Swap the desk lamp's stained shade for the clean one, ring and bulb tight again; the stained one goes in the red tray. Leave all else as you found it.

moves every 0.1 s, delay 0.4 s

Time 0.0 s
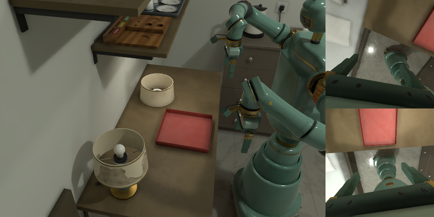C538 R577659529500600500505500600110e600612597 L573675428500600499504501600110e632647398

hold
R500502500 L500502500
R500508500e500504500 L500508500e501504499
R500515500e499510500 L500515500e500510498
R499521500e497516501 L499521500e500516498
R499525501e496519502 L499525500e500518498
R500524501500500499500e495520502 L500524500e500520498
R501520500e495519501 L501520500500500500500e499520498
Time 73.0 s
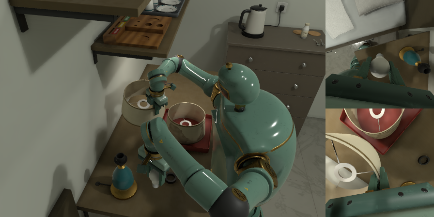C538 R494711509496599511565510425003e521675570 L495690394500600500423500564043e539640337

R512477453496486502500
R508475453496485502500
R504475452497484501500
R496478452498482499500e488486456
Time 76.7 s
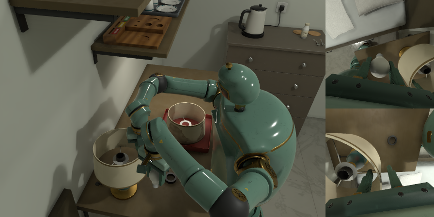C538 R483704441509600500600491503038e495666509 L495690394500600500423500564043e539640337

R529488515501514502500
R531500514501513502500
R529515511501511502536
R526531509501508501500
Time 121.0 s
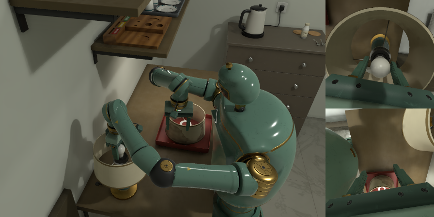C538 R516691461500600500400500505071e496666524 L457708440500600500477500403056e503668386

L500499500500448500500
L501499500500449500500
L501499500500449500500e505483503
L501500500500449500500
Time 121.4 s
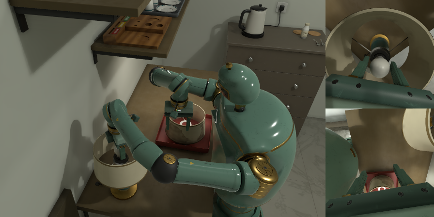C538 R517691461500600500400500505071e496666524 L458708440500600500553500415056e504662385

L501499500500449500500
L501499500500449499500e502493504
L500499500500449499500e501498502
L500500500500448500500e499500502
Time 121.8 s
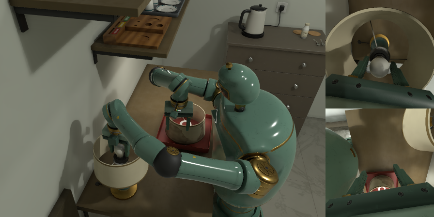C538 R516691461500600500400500505071e496666524 L457708440500600500598500478056e506655386

L501499500500449500500e500500499
L501499500500449500500e501498500
L501499500500450500500e499501500
L501499500500459500500
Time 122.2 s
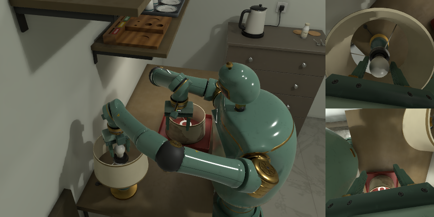C538 R516691461500600500400500505071e496666524 L457708440500600500584500554056e507652387

L500500500500471500492
L500500500500484500500e500500501
L501499500500496500492
L501499500500510500500
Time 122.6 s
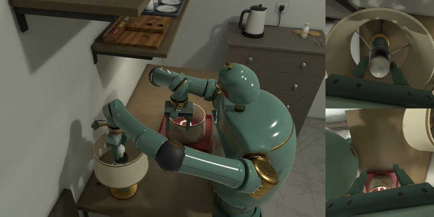C538 R517691461500600500400500505071e496666524 L458708440500600500522500597056e507651387

L501499501500523500492
L501499501500536500500
L501499501501547500500
L501499501501552500500
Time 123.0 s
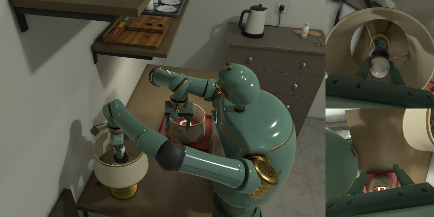C538 R516691461500600500400500505071e496667524 L457708440500600500495500600044e507651388

L501499501500552500500
L501499501500552500500
L501499501501552500500
L501499501501552500500
